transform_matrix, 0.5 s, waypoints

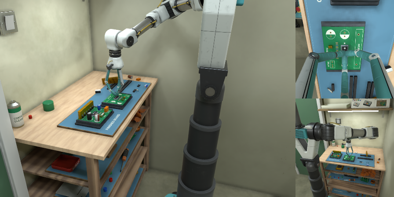R 472 -237 57, 0 0 -100, 87 -49 0, 0, tips 0 -3 199, 3 4 199, -5 3 199. Base. Camera 17 828 567, 23 -88 -42, -96 -27 3
matrix: 0.494 0.869 0.002 0.472 0.869 -0.494 -0.002 -0.237 -0.001 0.003 -1.000 0.057; gripper: 0.000; thumb: 0.000 -0.003 0.199; index: 0.003 0.004 0.199; middle: -0.005 0.003 0.199
base: 0.000 0.000 0.000

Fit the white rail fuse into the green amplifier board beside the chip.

matrix: 0.494 0.870 0.001 0.472 0.870 -0.494 -0.003 -0.237 -0.002 0.002 -1.000 0.064; gripper: 0.026; thumb: 0.000 -0.036 0.205; index: 0.029 0.017 0.205; middle: -0.029 0.017 0.205
